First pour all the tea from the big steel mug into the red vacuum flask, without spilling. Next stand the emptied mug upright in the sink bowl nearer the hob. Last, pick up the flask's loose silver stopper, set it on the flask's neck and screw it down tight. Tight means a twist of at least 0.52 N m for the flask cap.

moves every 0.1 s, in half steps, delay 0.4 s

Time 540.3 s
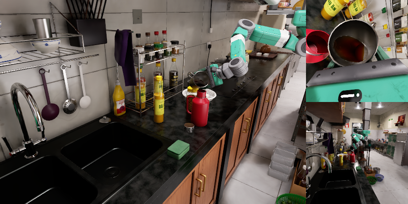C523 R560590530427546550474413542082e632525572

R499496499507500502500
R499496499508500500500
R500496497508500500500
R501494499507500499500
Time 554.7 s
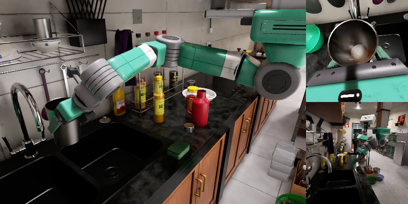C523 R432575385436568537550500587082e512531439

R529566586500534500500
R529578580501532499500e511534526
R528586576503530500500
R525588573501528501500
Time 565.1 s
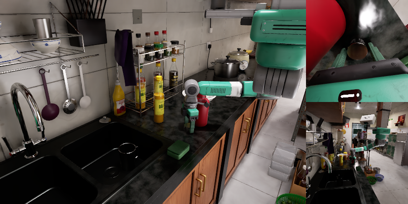C523 R545645492500600500523500403052e630582475

hold
hold
hold
hold
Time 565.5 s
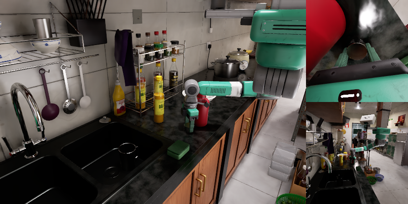C523 R545645492500600500523500403052e630582475

R493486496500498500500
R485470490500496500500
R478446485499490499500
R478424485499484499500
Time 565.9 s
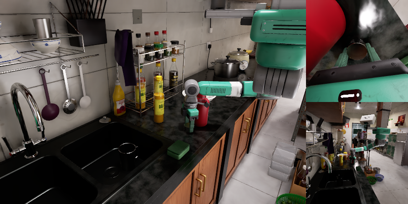C523 R545645492500600500523500403052e630582475

R483402491499474499500
R490388498500466497500e485432531
R504382507499456496500e492414530
R514382517499450493500e504388527
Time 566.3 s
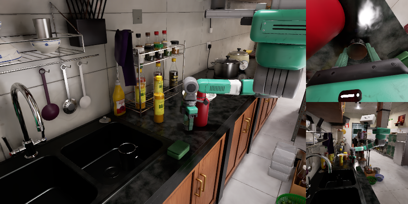C523 R542637489500600500527500404052e628578478

R525390523499446493500e508390517
R532398531500442492500e513388507
R537416533500440492500
R543430536502440490500e521420491
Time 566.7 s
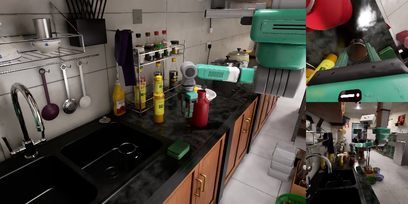C523 R541615490502600500550499413052e626562484

R544448538503440492500e530444485
R546460539504440493500
R544478538504442493500
R540488536506444494500
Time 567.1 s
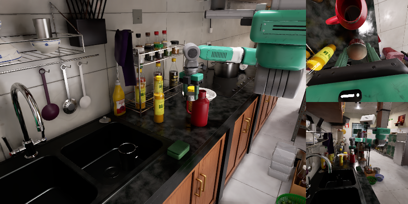C523 R548597495507600502579496439052e630544484

R536500532504452496500
R529504525503462497500
R521508519501472499500
R515508513501480499500
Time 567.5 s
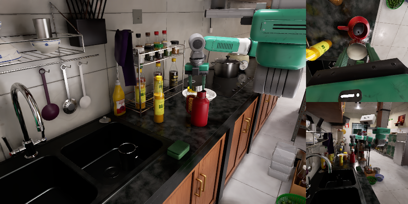C523 R556590503510599508597493475052e636539480

R510506507501488499500e510494493
Re503492497
hold
hold
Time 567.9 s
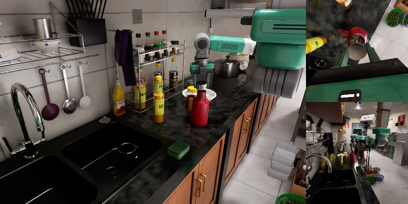C523 R561591508509599512600491499052e640541478

hold
R500502500
R499506501
R497510500500500503500
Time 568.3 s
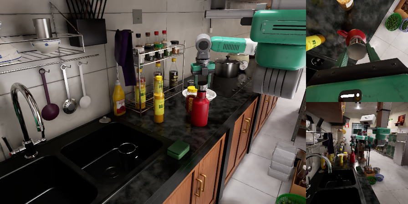C523 R562591508509599513600491503052e641540478

R497512500
R499514499
R500514500
R501512501
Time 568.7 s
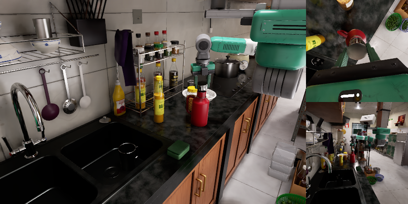C523 R562592508509599513600491503052e641540478

R504506504
R505502509499500501500
R504502507491500505500
R501504504486500508500
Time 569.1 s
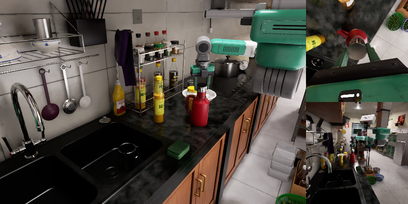C523 R562594508508599513600492503052e641542478

R501506501483500511500
R501506501483500511500
R500508500488500508500
R499510499
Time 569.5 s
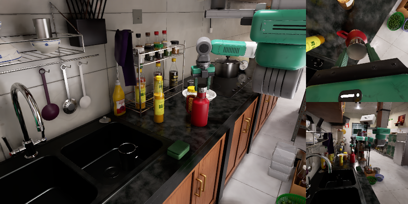C523 R563595509505599510600494503052e642544477

R499512499
R499514499
R499514499
R499514499
